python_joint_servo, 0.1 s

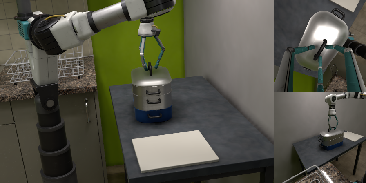R joints 114 40 -110 105 -75 82 88, 463 -105 1061, 0 -1 -100, -89 45 0, 44, tips 0 -29 199, 24 14 199, -24 14 199. Torso joints 398. Base. Camera -254 -1407 1527, 41 83 -37, 88 -47 -7
arm.servo_j([1.985, 0.694, -1.914, 1.833, -1.304, 1.426, 1.530])
arm.gripper.move(0.044)
arm.move_thumb(0.000, -0.029, 0.199)
arm.move_index(0.024, 0.014, 0.199)
arm.move_middle(-0.024, 0.014, 0.199)
torso.move(0.398)
base.move(0.000, 0.000, 0.000)

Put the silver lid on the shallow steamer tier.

arm.servo_j([2.024, 0.712, -1.889, 1.826, -1.269, 1.475, 1.509])
arm.move_index(0.024, 0.015, 0.199)
arm.move_middle(-0.024, 0.015, 0.199)
